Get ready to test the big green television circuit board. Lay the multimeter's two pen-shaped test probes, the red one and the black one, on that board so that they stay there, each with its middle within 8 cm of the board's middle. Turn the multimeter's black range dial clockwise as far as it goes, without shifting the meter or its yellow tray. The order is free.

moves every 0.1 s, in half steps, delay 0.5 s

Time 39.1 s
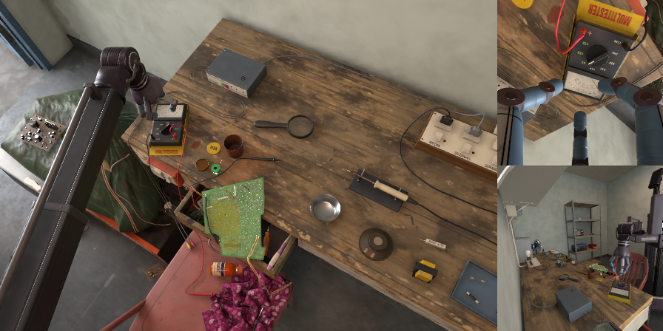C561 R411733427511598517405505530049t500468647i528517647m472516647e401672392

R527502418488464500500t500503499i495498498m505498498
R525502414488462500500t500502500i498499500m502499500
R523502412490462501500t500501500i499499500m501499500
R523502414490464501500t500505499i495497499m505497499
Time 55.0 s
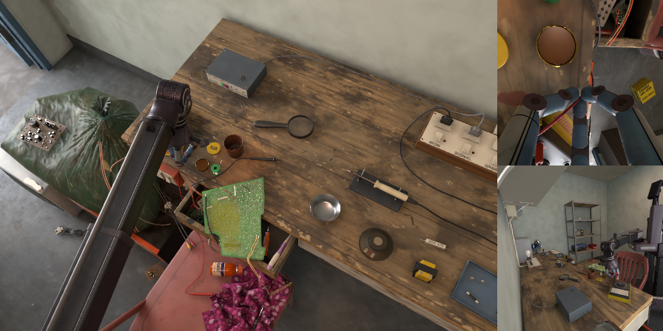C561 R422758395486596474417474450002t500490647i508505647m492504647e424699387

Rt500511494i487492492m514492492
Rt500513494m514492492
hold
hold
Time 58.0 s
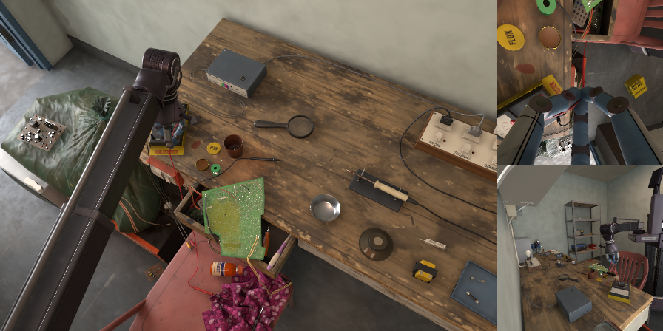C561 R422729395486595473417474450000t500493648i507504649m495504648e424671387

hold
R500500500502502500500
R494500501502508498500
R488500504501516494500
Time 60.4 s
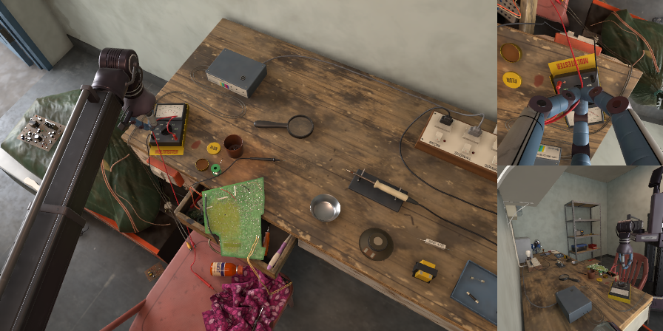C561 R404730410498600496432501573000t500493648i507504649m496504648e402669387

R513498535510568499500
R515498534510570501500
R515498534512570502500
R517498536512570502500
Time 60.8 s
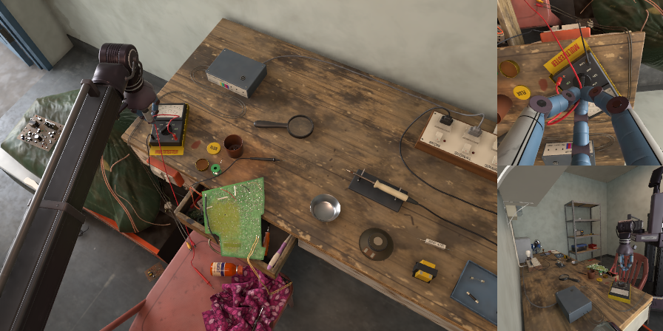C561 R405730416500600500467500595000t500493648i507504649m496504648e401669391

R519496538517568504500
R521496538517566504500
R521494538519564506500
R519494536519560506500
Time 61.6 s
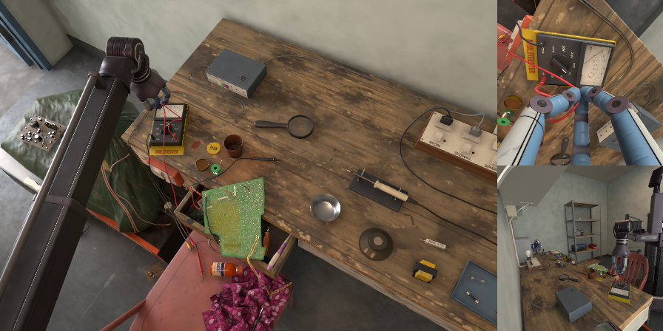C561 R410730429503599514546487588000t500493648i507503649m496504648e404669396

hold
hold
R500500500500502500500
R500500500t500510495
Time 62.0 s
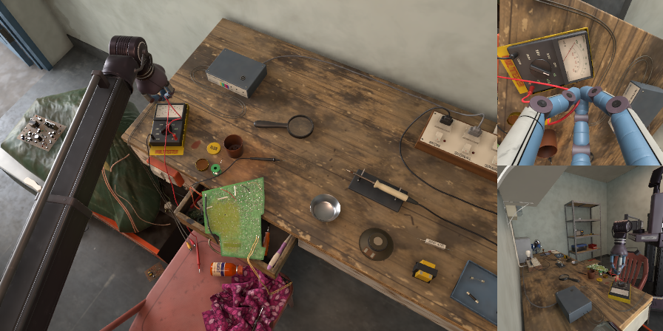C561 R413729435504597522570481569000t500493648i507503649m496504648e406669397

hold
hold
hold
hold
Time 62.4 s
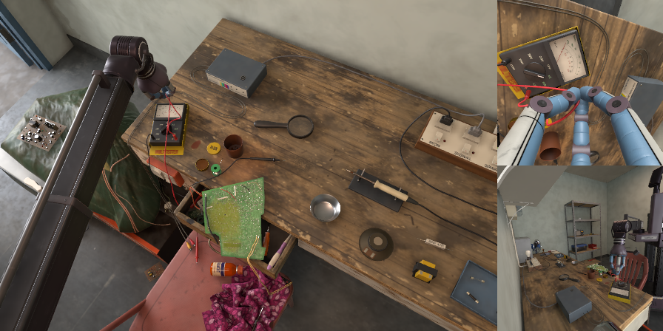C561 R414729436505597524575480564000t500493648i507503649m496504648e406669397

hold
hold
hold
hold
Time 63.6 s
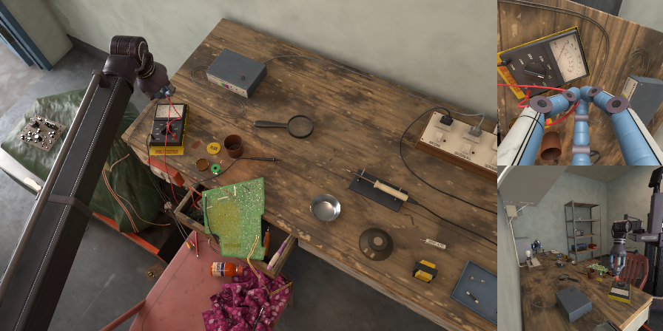C561 R414729436505597524575481563000t500493648i507503649m496504648e406669397

R500540500e500540502
R500558500e503552504
R500568500e503556506
R500570500e503558506
R500566500e503556504
R500556500e499556496
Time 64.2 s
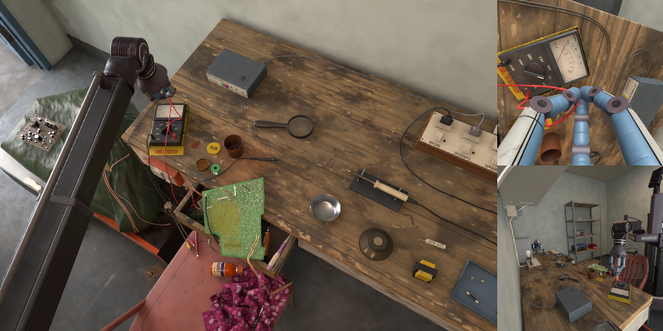C561 R414730436505597524575481563000t500493648i507503649m496504648e406670397

hold
hold
hold
hold
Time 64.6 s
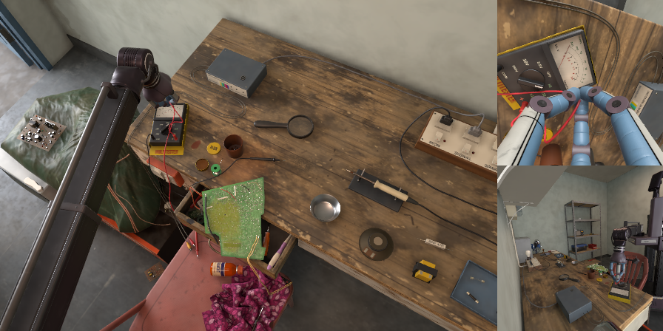C561 R414740436505597523575481563000t500493648i507503649m496504648e406679398

hold
hold
R503498504502500500500
R503498510506500499500
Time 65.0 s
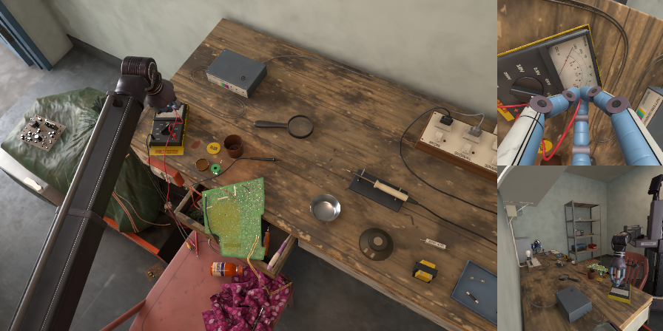C561 R414746436505597524575481563000t500493648i507503649m496504648e406687397

R506494517510500499500
R507492523514500498500
R507490525514500496500
R505492524514500496500
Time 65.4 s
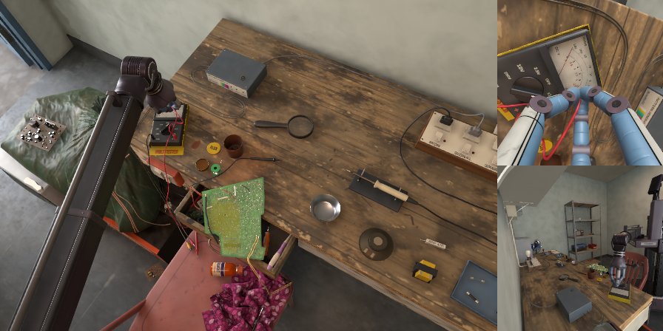C561 R414746436505597524575481563000t500493648i507503649m496504648e406686397

R504494518
R504496512508500499500
R503496508
hold
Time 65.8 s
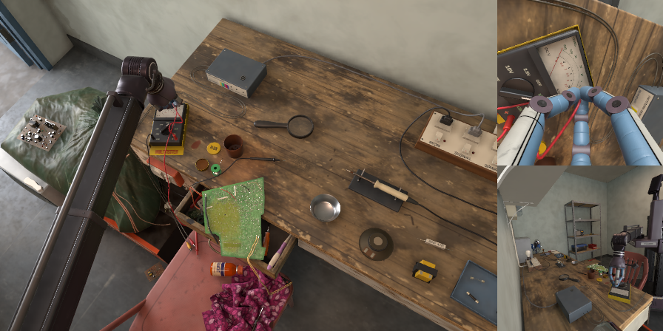C561 R415745440506595529575476562000t500493648i507503649m496504648e407686397

hold
hold
hold
hold
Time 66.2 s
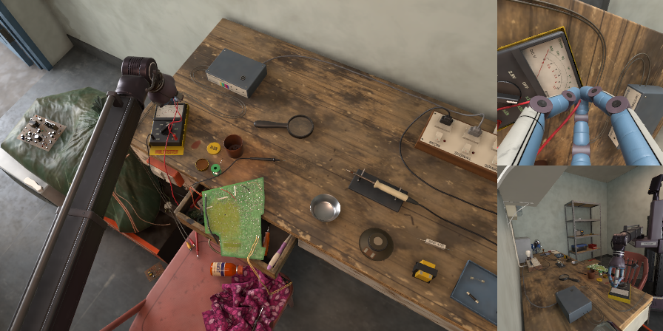C561 R416744443507594535574472560000t500493648i507503649m496504648e407687397

hold
Rt500503497i494498495m504496496
Rt500490499i507505498m491503499
Rt500482499i515510498m482508499
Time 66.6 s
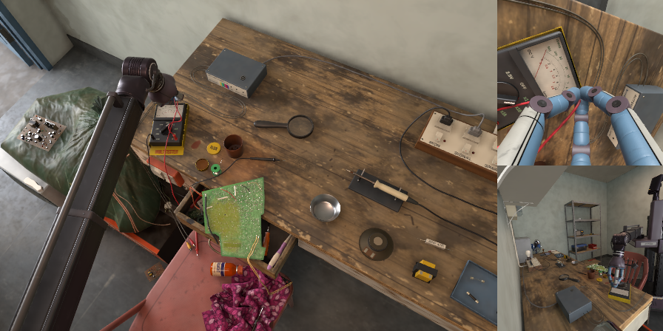C561 R416744443507593535574471560000t500493648i507503649m496504648e407687397

Rt500481499i516511499m481509499
Rm487507500
Rt500496499i506503500
Rt500499500
Rt500501500
hold
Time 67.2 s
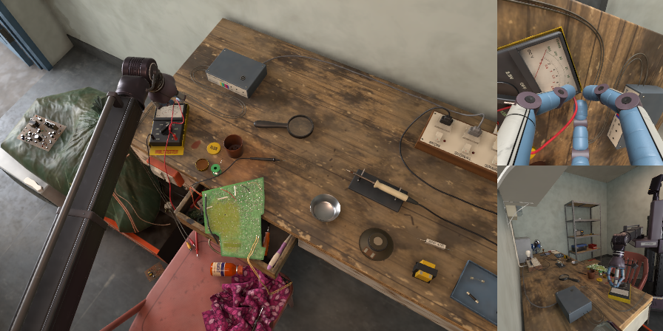C561 R416744443507593535574471560019t500481647i515508646m486508646e407687397

hold
hold
hold
hold
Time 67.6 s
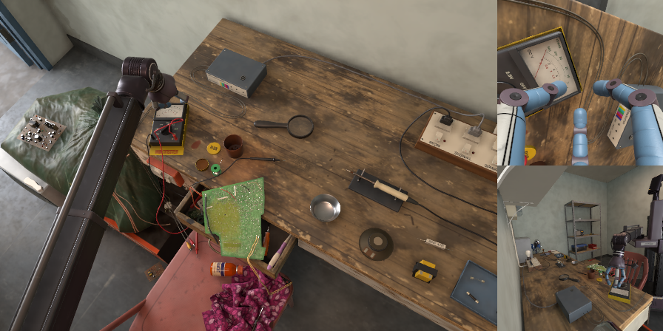C561 R416744443507593535574471560038t500473646i523513646m477513646e407687397

hold
hold
hold
hold
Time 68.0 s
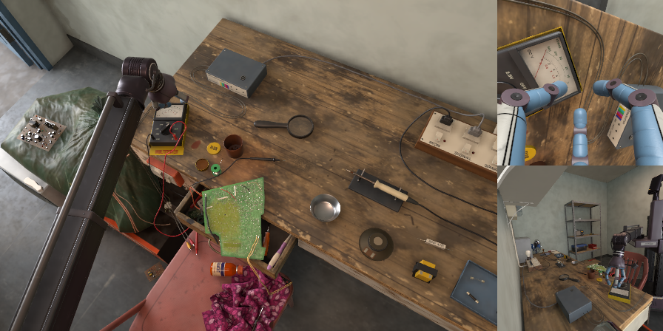C561 R416744443507593535574471560037t500474646i523513646m477514646e407687397

hold
R500498498
R500488498e500490500
R500472500e500474500
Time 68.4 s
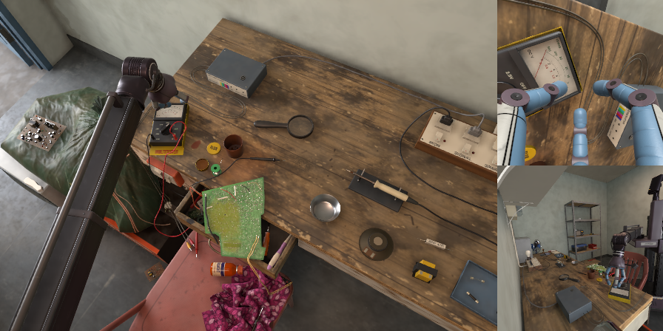C561 R416744443507593535574471560037t500474646i523513646m477514646e407687397

R500454500e500458498
R500438500e497446496
R500430500e497444492
R500430500e497442492
R500436500e500444498
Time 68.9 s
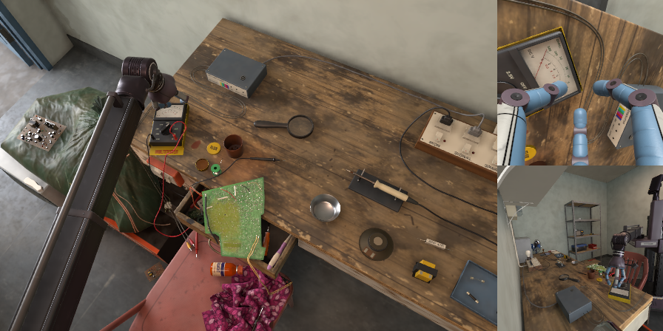C561 R416744443507593535574471560037t500474646i523513646m477514646e407686397

R500450500e501448506
hold
hold
hold
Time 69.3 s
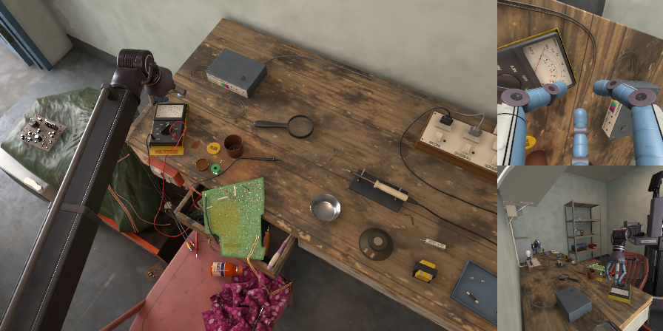C561 R416735443508593536574471560037t500474646i523513646m477514646e407678396

hold
hold
R503504479494498501500m501500500
R504508457488494502500t500506500i495498500m505497500
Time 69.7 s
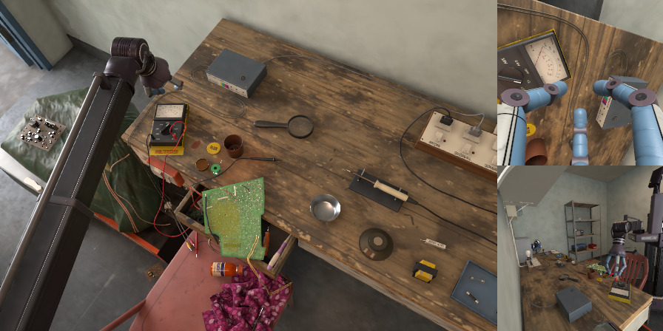C561 R416727443507593535574471560037t500474646i523513646m477514646e407669397

R508512426478490505500t500508500i493497500m507496500
R508514406473488508500t500503499i496498498m504497498
R508514394469486510500t500500501i499500500m501499500
R508512390469484512500t500504501i497498501m503498501
R507508388469484512500t500503500i498499501m502499501
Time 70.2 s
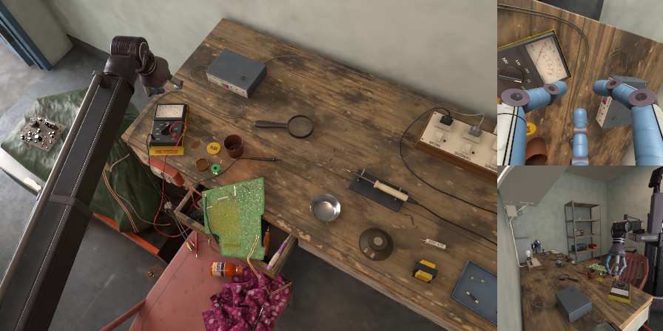C561 R416727443507594535574472561037t500474646i523513646m477514646e407669397

R503504389470484514500t500504499i497498500m504498500
R500502393472484514500t500503499i498498499m503498499
R499498405474484514500t500505498i494496497m507496497
R500498425479488511500t500499500i499500500m501499500
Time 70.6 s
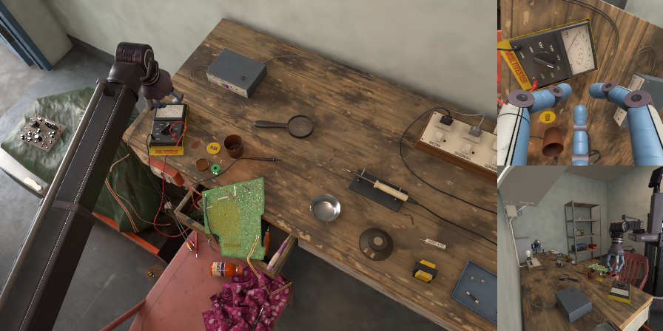C561 R417729428502598522571483568026t500479646i518511645m482510645e410669390

R501498447485492508500t500502499i496498498m504498498
R500498472t500498502i501501502m497502502
R500500488496498503500t500501500i499499500m501499499
Rt500504499i496497498m505497498
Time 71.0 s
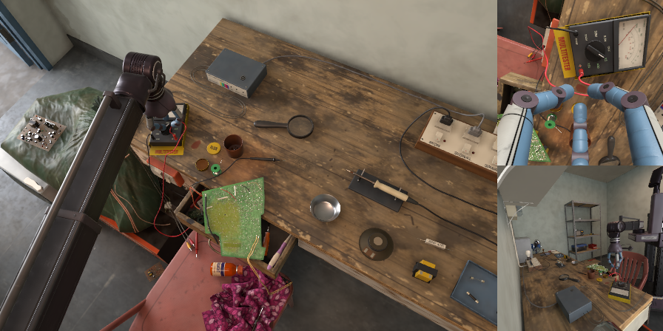C561 R417730409493600504565501576019t500483646i516509646m485509646e416669382

Rt500499501i501501501m498501501
Rt500498501
Ri503502502
R498500500500504498500
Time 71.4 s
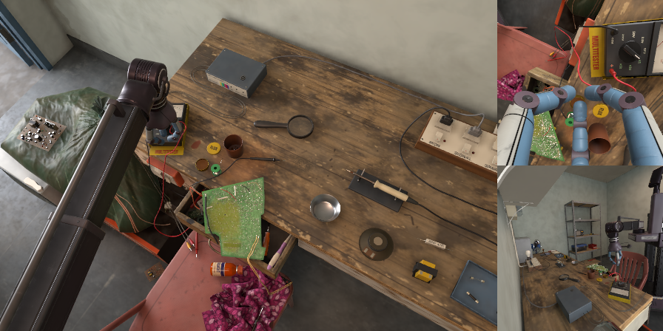C561 R417730398488599494560512579012t500485645i513507645m488507645e418669377

R494500499499510496500
R488500498501520492500
R481502496501530490500
R477502497502538488500
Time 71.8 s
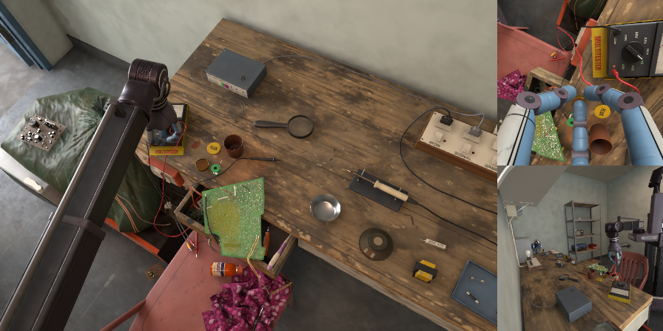C561 R417730397488599494559513579013t500485646i513508646m488507646e419669377

R477502497502542486500
R477500497504542485500
R477500495504542485500
R475500495506540487500
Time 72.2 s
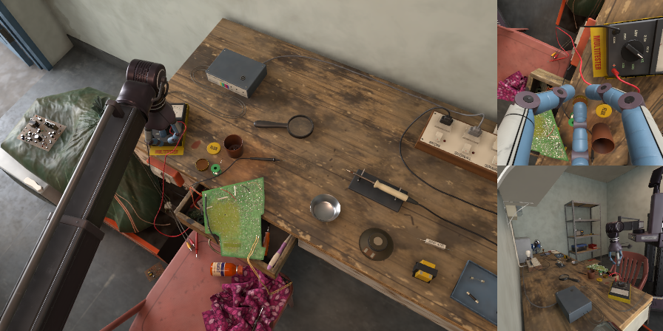C561 R416730397489599494564511576016t500484647i514508646m486508647e417669377

R477500495507538489500
R481500496507532491500
R488498498505524493500
R492498499503514496500
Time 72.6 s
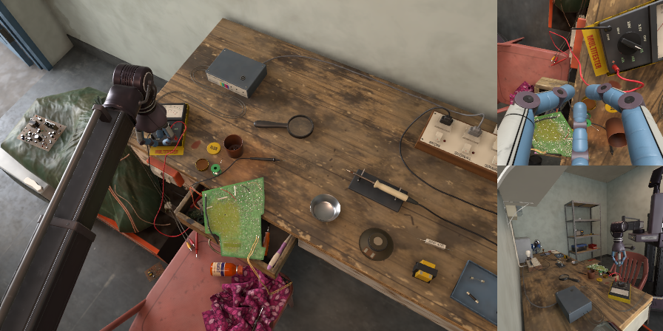C561 R413731397496600497580505560016t500484647i514508646m486508647e410669374

hold
hold
hold
hold
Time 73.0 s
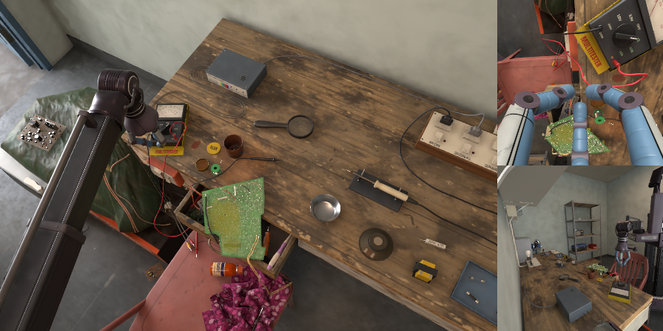C561 R409731396503600501592497540016t500484647i514508646m486508647e403669371

R500508500e500508502
R500522500e500522502
R500540500e500538502
R500556500e500550502
R500568500e502556502
R500570500e502558502
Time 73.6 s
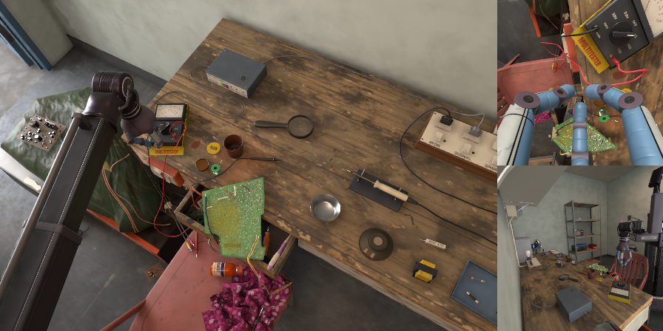C561 R408730396505600502594495534016t500484647i514508646m486508647e401669370

R502570500e502556502
R500568500e500556500
R500570500e500556500
R500568498e500556500
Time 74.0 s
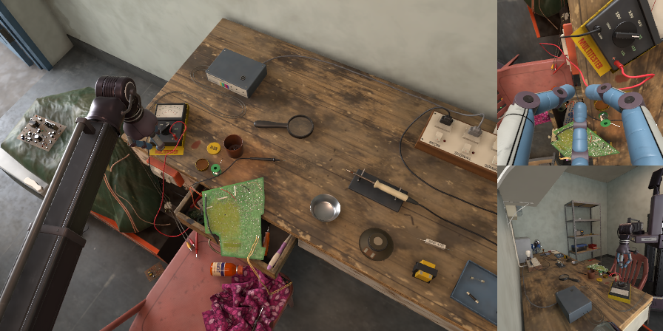C561 R408736396505600502594495534016t500484647i514508646m486508647e401674370

R500568498e500556500
R500560500e500556500
R500546500e498548502
hold
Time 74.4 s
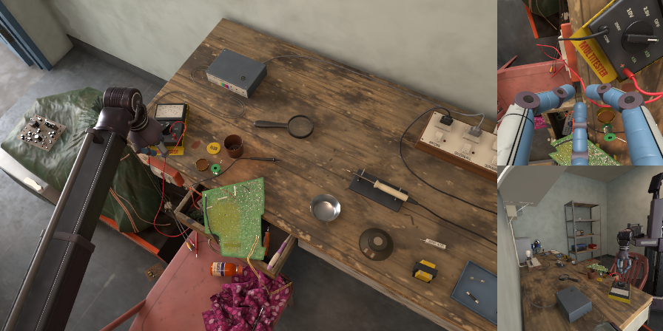C561 R408746396505600502594495534016t500484647i514508646m486508647e401684371

hold
hold
hold
Rm501500500
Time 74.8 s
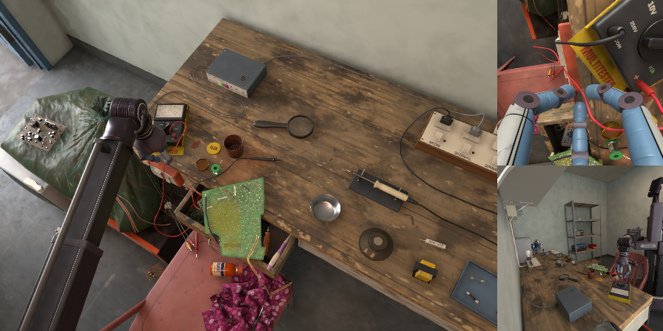C561 R408756396505600502594495534016t500484647i514508646m486508647e401694370

Rt500505500i496498500m505498500
hold
Rt500505500i496497500m505497500
Rt500505500i496497500m505497500
Rt500505500i496497500m505497500
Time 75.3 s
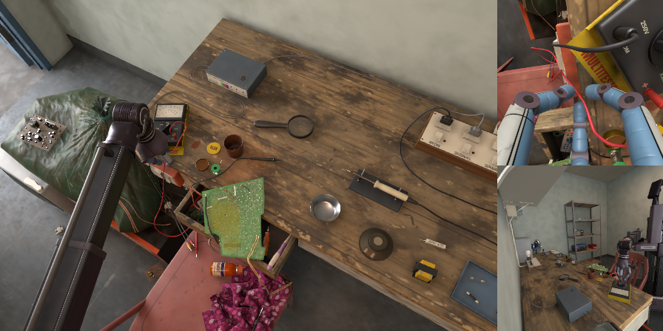C561 R408759396505600502594495534016t500484647i514508646m486508647e401698370

Rt500505500i495497500m505497500
Rt500505500i495497500m506497500
Rt500506500i494497499m507496499
Rt500507499i492496498
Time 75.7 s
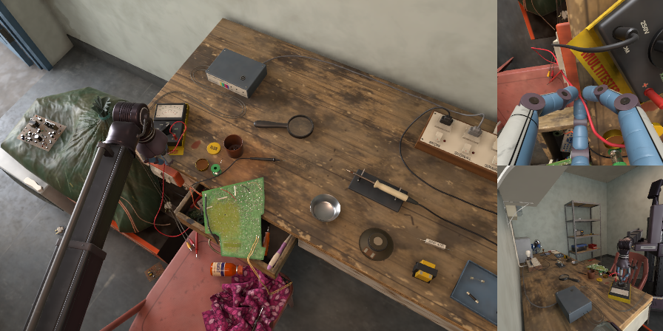C561 R408759396505600502594495534006t500489647i510506647m491506647e401698370

Rt500505498i493497497m507495496
Rt500509495i488494493m513492492
Rt500512494i486492492m516490491
hold
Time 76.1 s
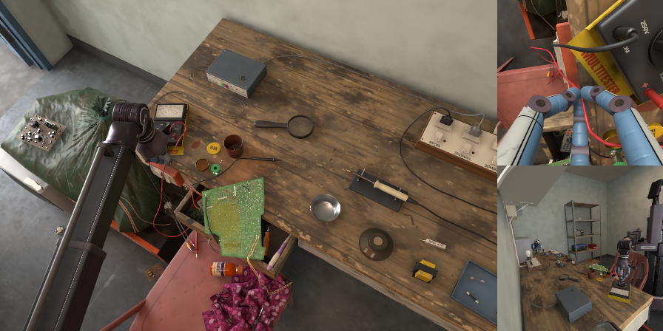C561 R408759396505600502594495534000t500493648i508504648m493504649e401698370

hold
Rt500511494m515491491
Ri486493492
hold
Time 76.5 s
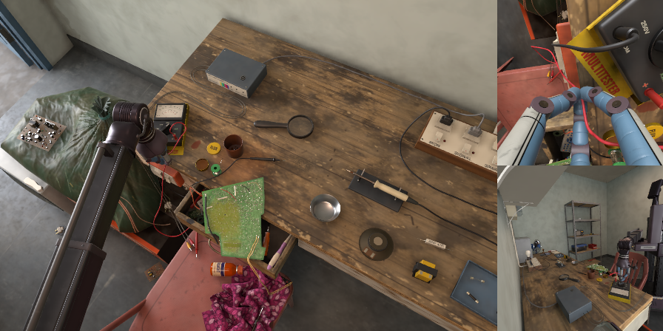C561 R408759396505600502594495534000t500494649i506503648m493504650e401698370

hold
hold
hold
R500488500e500490502
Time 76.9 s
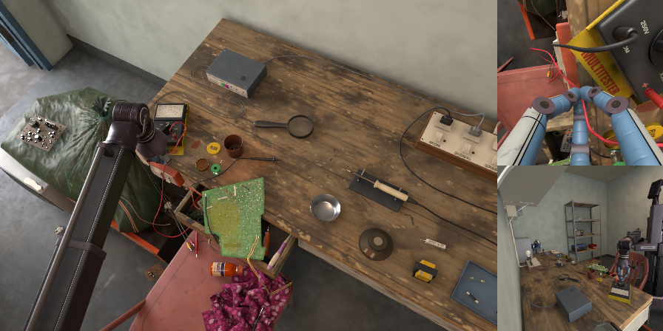C561 R408759396505600502594495534000t500494648i507503649m494504650e401698370

R500472500e500472502
R500452500e500456502
R502442500e500446502
R502440500e500444502
R500450500e500452502
R500470500
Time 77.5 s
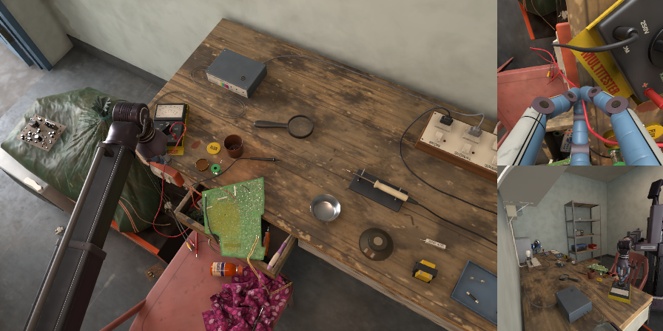C561 R408759396505600502594495534000t500494648i507503649m494504650e401697370

hold
hold
hold
hold
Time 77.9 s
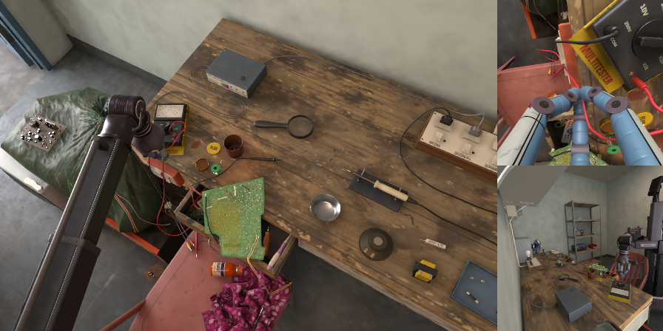C561 R408751396505600502594495534000t500494648i507503649m494504650e401689370

hold
hold
R505498495500494500500
R511498490498486500500
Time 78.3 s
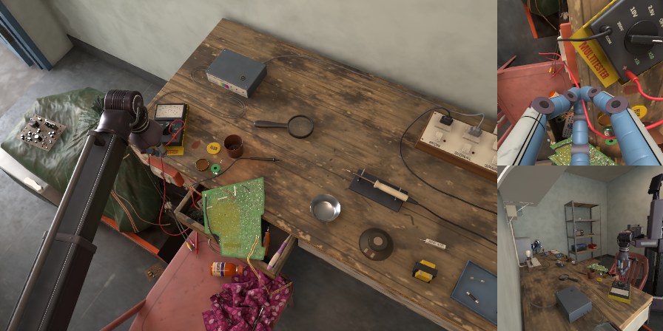C561 R408747396505600502594495534000t500494648i507503649m494504650e401685370

R520498483498476500500
R525500476498466500500
R533500471498454500500
R538500469498446500500
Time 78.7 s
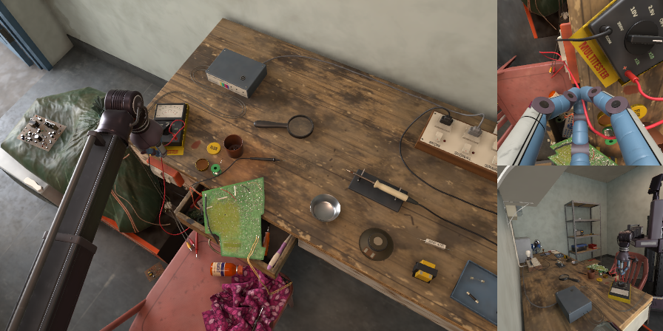C561 R408747396505600502594495534000t500494648i507503649m494504650e401685370

R542500470498442500500
R543500472498442500500
R542500480500442500500
R541500489500440502500
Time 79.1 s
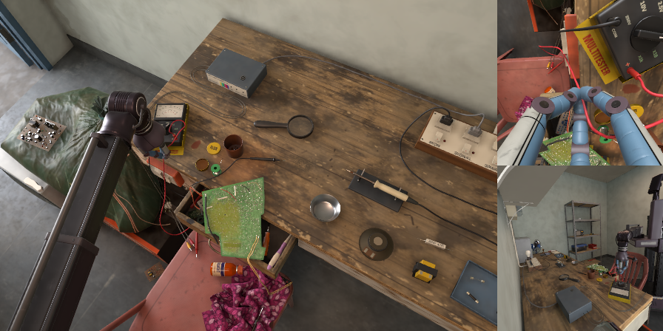C561 R411747394505600502589495545000t500494648i507503649m494504650e404685368

R543500502500440502500
R543500519500440500500
R541500535500444500500
R541500547502448498500
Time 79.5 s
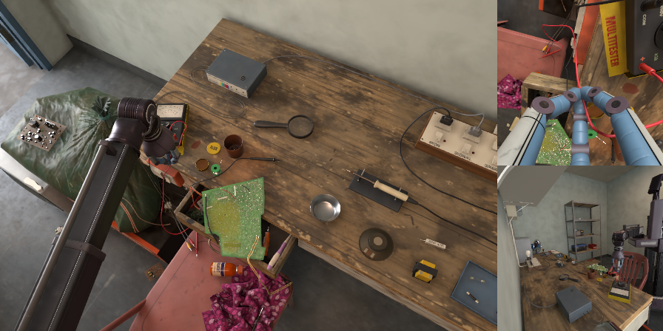C561 R418747389504600502570496571000t500494648i507503649m494504650e410685363

R538500556502452498500
R536500560502456498500
R534500562502460498500
R532500562504462497500
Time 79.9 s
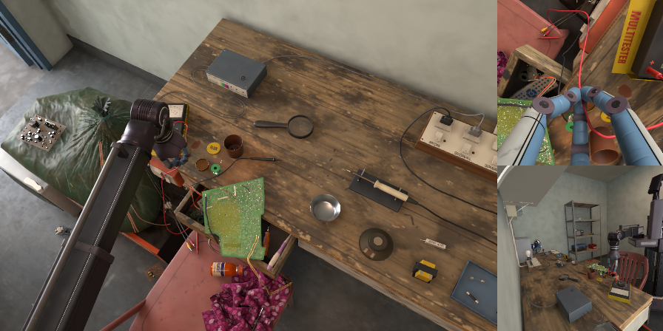C561 R425747389502600503541496591000t500494648i507503649m494504650e417685363

R530500561506466497500
R530498561507472495500
R531498563509476495500
R529496563509480495500
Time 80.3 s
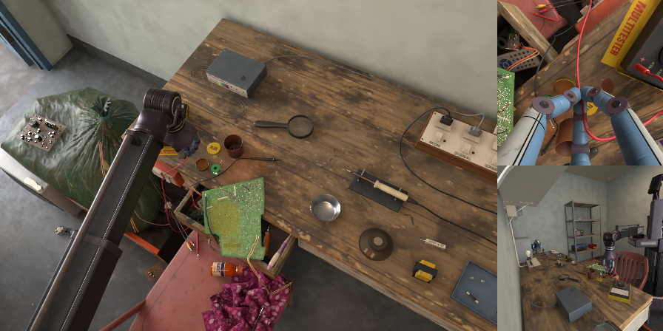C561 R431747397502600504512495599000t500494648i506503649m494504650e423685371

R526496557511484494500
R521496552511488494500
R518496542509490495500
R515496534508492497500
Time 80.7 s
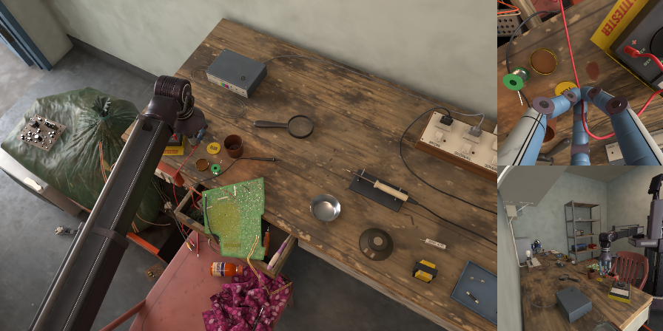C561 R437747408502600507492493599000t500494648i506503649m494503650e428685380

R511498525506494497500
R506498515
R503498508
R501500504502500500500
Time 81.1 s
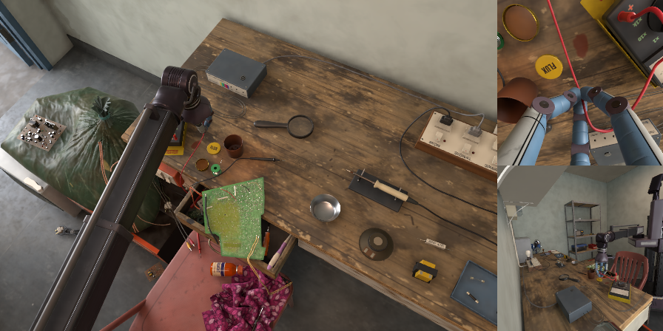C561 R441746418505599514481487597000t500494648i506503649m494503650e431685386

hold
hold
hold
hold
